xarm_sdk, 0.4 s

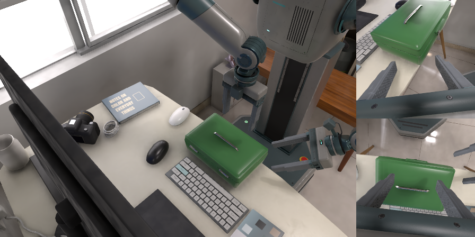R 432 62 165, 1 0 -100, 0 100 0, 97. L 398 211 61, 46 -68 -57, -83 -56 0, 90. Camera 983 407 875, -43 -51 -75, -73 68 -5
right.set_servo_cartesian([431.9, 61.6, 164.9, -179.9, 0.3, 179.9])
right.set_gripper_position(642)
left.set_servo_cartesian([398.4, 211.0, 61.2, 180.0, -54.9, -56.1])
left.set_gripper_position(598)

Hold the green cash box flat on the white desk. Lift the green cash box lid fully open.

right.set_servo_cartesian([413.9, 60.4, 150.4, -180.2, 0.0, 179.9])
right.set_gripper_position(615)
left.set_servo_cartesian([402.8, 204.3, 55.6, 179.9, -54.9, -56.1])
